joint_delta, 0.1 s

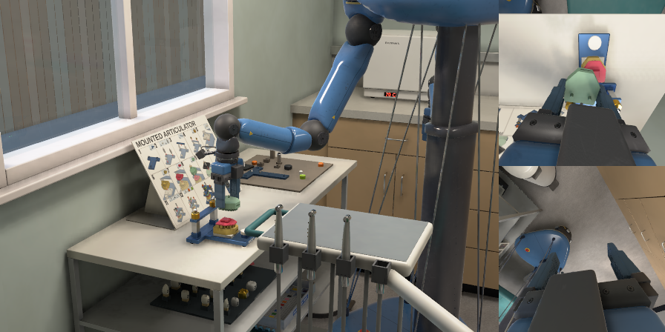R joints 45 -1 114 0 -114 -45, 319 -455 883, 0 0 -100, 0 -100 0, 94. L joints 88 26 83 1 -109 112, 103 721 910, 1 1 -100, -33 95 1, 58. Torso joints 711. Base. Camera -1419 1698 1563, 79 -55 -29, -57 -82 -1

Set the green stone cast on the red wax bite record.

R500500499500501500500 L513532441495520573494 B500500500
